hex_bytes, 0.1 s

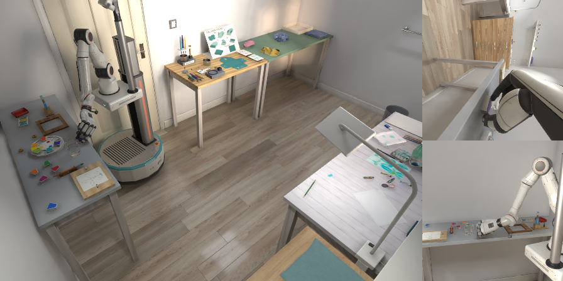R -883 1168 1442, -48 60 -64, 79 -2 -62, 24, tips 21 34 177, 21 97 179, 9 62 105, -14 57 94, -31 55 85. Base. Camera 1196, 0 64 77, 100 0 0

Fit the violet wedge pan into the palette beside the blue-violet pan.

80480380C800800800F278017E98028027F1801800800800800800800800800800800800800
